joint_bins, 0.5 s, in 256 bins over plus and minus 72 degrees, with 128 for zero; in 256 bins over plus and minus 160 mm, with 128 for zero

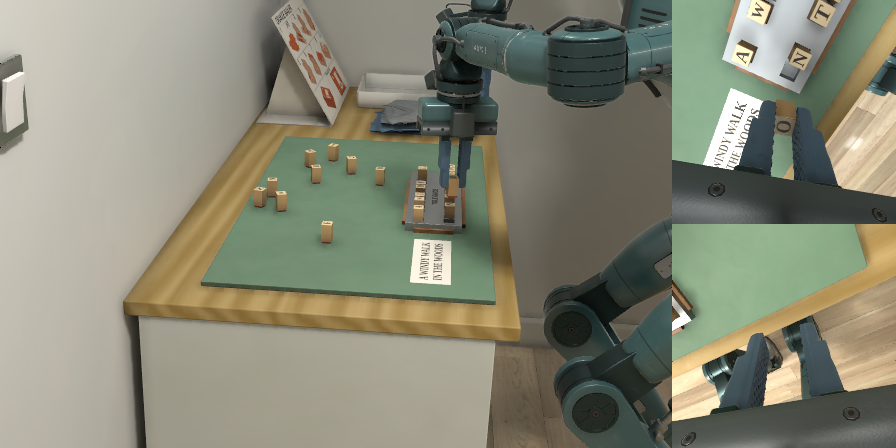R joints 119 50 -122 125 -80 72 82, 366 -194 136, 1 1 -100, -24 -97 -1, 27. L joints 88 48 -94 114 86 -86 -11, 413 180 95, 0 1 -100, -98 -21 0, 15. Torso joints 247. Base. Camera 434 1583 562, 10 -93 -36, -99 -12 2

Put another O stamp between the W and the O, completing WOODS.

129 130 128 129 129 129 126 62 128 87 128 110 129 127 136 26 125 128 128 128
